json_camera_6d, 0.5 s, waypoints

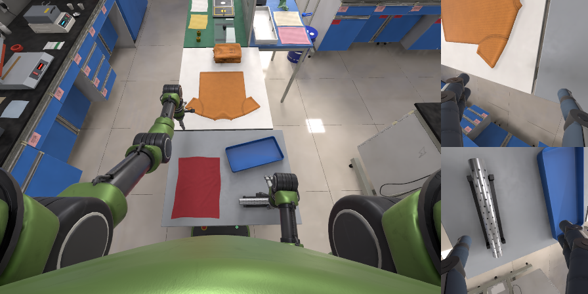R 236 222 850, 1 9 100, 1 -100 9, 126, tips 0 -75 146, 12 74 147, -12 74 147. L -220 -187 1025, 0 -3 100, 0 100 3, 126, tips 0 75 145, 12 -74 147, -12 -74 147. Base. Head 0 63. Camera 1816, 0 -45 -89
{"right": {"position": [0.236, 0.222, 0.850], "rotation": [-1.000, -0.006, 0.010, 0.007, -0.996, 0.092], "gripper": 0.126, "thumb": [0.000, -0.075, 0.146], "index": [0.012, 0.074, 0.147], "middle": [-0.012, 0.074, 0.147]}, "left": {"position": [-0.220, -0.187, 1.025], "rotation": [1.000, 0.002, 0.000, -0.002, 1.000, 0.028], "gripper": 0.126, "thumb": [0.000, 0.075, 0.145], "index": [0.012, -0.074, 0.147], "middle": [-0.012, -0.074, 0.147]}, "base": [0.000, 0.000, 0.000], "head": [0.002, 1.099]}

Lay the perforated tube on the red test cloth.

{"right": {"position": [0.233, 0.228, 0.846], "rotation": [-1.000, 0.005, -0.006, -0.006, -0.991, 0.136], "gripper": 0.126, "thumb": [0.000, -0.075, 0.146], "index": [0.012, 0.074, 0.147], "middle": [-0.012, 0.074, 0.147]}, "left": {"position": [-0.220, -0.187, 1.025], "rotation": [1.000, 0.002, 0.000, -0.002, 1.000, 0.029], "gripper": 0.126, "thumb": [0.000, 0.075, 0.145], "index": [0.012, -0.074, 0.147], "middle": [-0.012, -0.074, 0.147]}, "base": [0.000, 0.000, 0.000], "head": [-0.001, 1.099]}
